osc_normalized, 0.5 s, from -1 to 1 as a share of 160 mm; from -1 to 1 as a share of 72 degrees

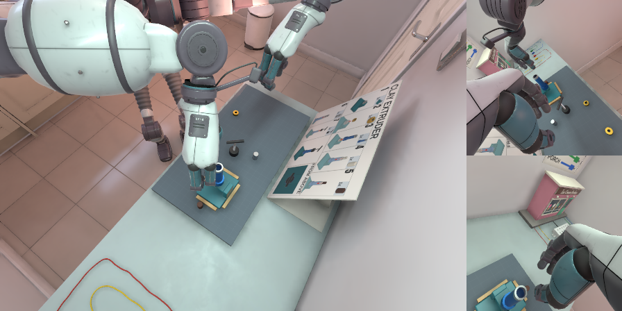R 747 51 217, 1 0 -100, 88 -47 1, 30, tips 21 33 153, 33 83 155, 9 83 154. L 568 300 266, 1 0 -100, -54 84 0, 33, tips 21 -31 153, 34 -85 155, 9 -84 154. Camera 959 1 689, -42 22 -88, 36 93 6

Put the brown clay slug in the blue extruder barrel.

[0.081, -0.177, -0.463, 0.001, -0.001, 0.440, 0.49, 0.000, 0.000, 0.000, 0.000, 0.000, 0.000, 0.000, 0.000, 0.000, 0.000, 0.000, 0.000, 0.000, 0.000, 0.000, 0.44, 0.000, 0.000, 0.000, 0.000, 0.000, 0.000, 0.000, 0.000, 0.000]
